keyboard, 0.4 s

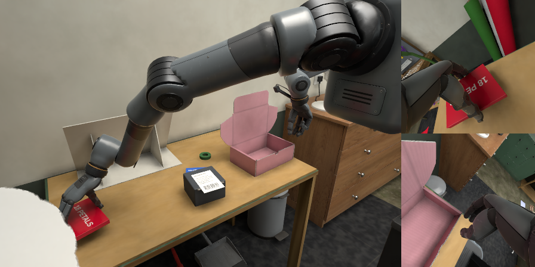R 373 435 948, -28 94 -19, 79 34 51, 26, tips 16 26 124, 25 68 125, 6 68 125, -13 41 66. L -384 528 594, -3 100 -3, 71 4 70, 95, tips 17 11 123, 29 -101 125, 6 -101 125, -18 -102 121. Base. Camera 592, -1 41 91, 100 3 0

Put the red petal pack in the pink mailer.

R> x1 L> r15 x15 thumb -1 1 -1 index 1 1 0 ring -1 0 0
